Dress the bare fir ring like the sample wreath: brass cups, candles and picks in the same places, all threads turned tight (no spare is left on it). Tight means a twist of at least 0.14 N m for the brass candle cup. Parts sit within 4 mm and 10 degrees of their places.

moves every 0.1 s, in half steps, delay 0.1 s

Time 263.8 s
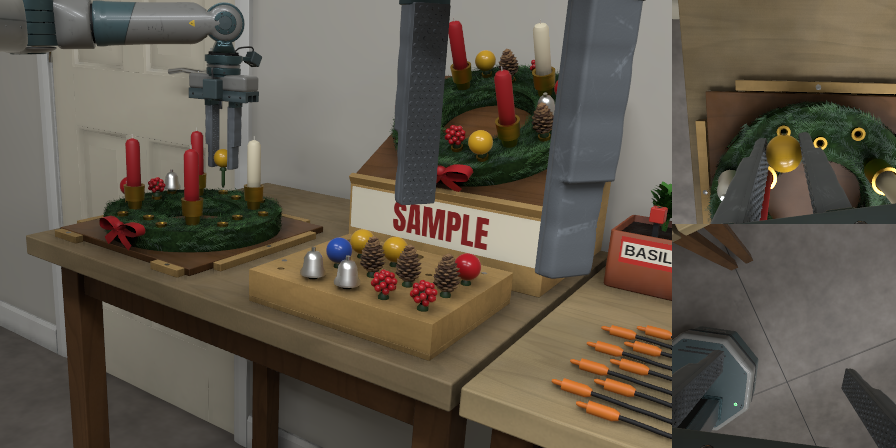C516 R522527340500600500538500408128e476443269 L450568583499600500590500456033e369503556

L499556497
L499540497
hold
hold
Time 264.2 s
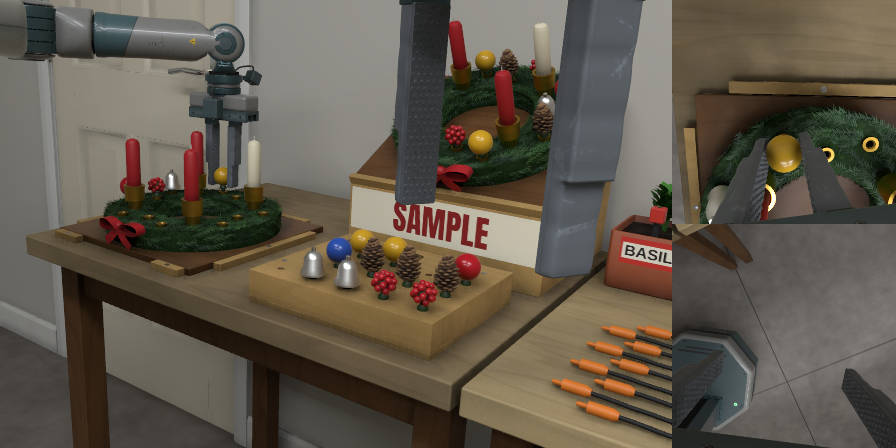C516 R522527340500600500538500408128e476443269 L450577583499600499590501456033e369505556

hold
hold
hold
L498502499500500500513
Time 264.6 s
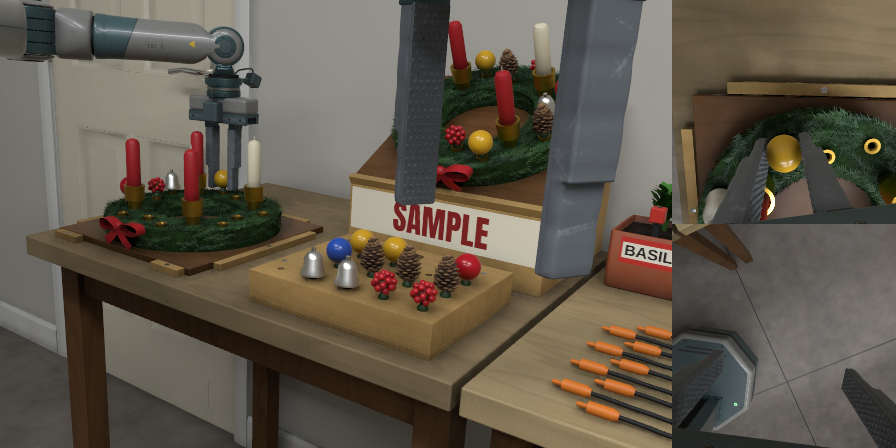C516 R522527340500600500538500408128e476443269 L450577582499600500590500456033e369506556

hold
hold
hold
L499490497
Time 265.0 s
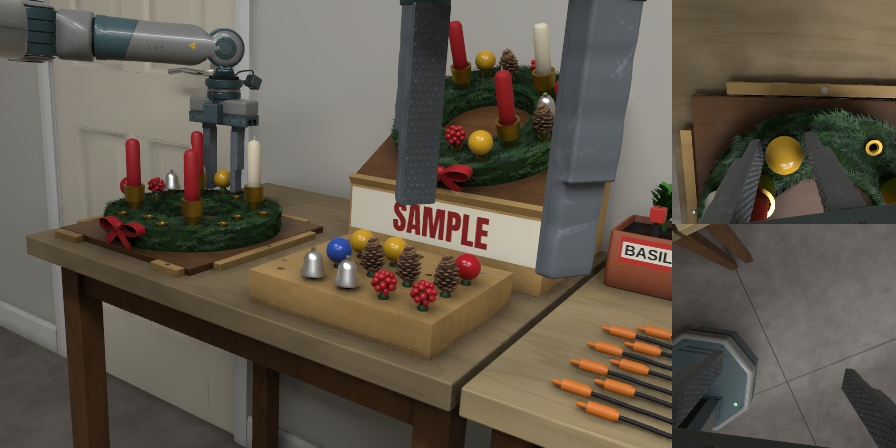C516 R522527340500600500538500408128e476443269 L450578583499600500590501456046e369506556

L499480497501500498500
L501458498
L501430498
L505402489
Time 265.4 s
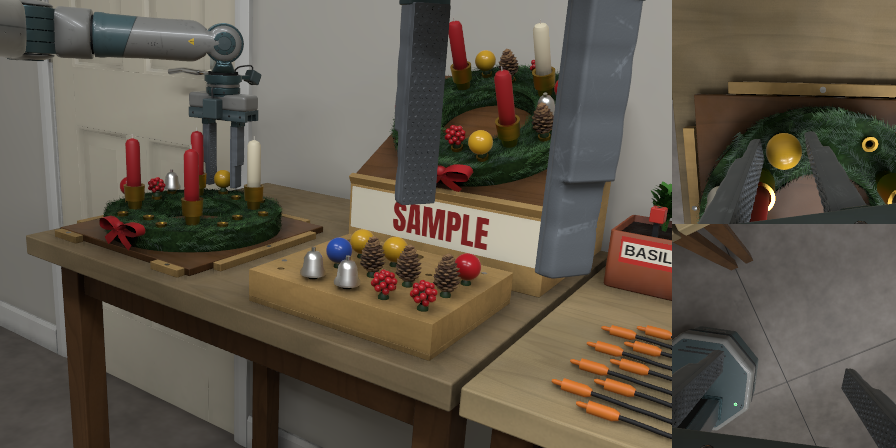C516 R522527340500600500538500408128e476443269 L450575582500600500590500456046e369505556

L513376475
Re503500503 L525368454500496500500e526462501
L537370431500492500500
L549386410500488500500
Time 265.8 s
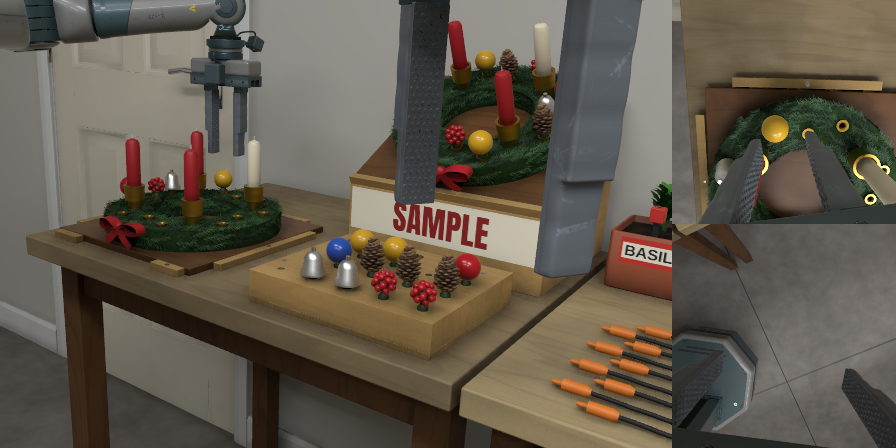C516 R521527340500600500538500408128e476443269 L452557579500600500590500456046e370501556

L559408393500484500500
L567436379500480500497
L572466368500478500500
L577492363500478500500
